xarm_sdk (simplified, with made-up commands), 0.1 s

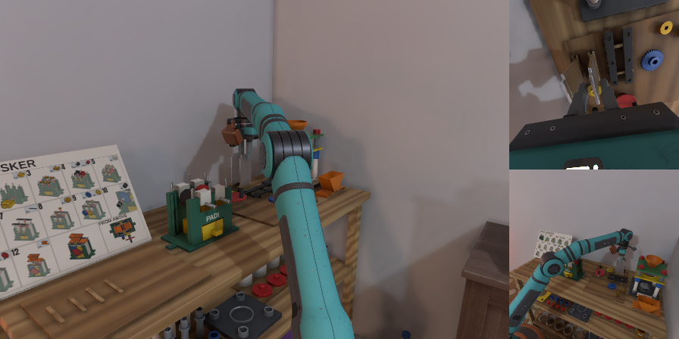R 822 -523 153, 0 0 -100, -99 -10 0, 25. Base. Camera -149 453 464, 66 -70 -26, -73 -69 0
arm.set_servo_cartesian([821.7, -522.6, 153.3, 179.9, -0.1, -84.2])
arm.set_gripper_position(194)
base.move(0.0, 0.0, 0.0)

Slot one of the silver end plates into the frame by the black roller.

arm.set_servo_cartesian([821.7, -521.8, 153.5, 179.9, -0.1, -84.1])
arm.set_gripper_position(1)
base.move(0.1, -0.2, 0.0)
